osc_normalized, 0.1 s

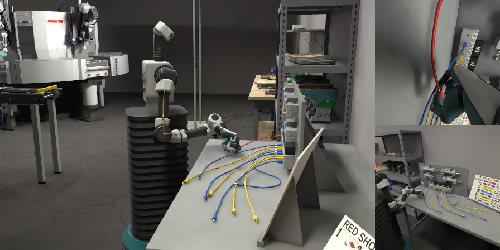R 310 -469 28, -27 -75 -60, 96 -28 -8, 2, tips 18 35 105, 19 58 108, 7 46 62, -10 43 55, -22 42 50. Base. Camera -348 -2411 651, 20 95 -22, 98 -21 -1

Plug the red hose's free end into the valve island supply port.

[0.057, 0.001, 0.037, -0.015, 0.055, 0.078, 1.00, 0.000, 0.000, 0.000, 0.000, 0.000, 0.000, 0.000, -0.007, 0.008, 0.000, 0.000, 0.000, 0.000, 0.000, 0.000, 0.000, 0.000, 0.000]
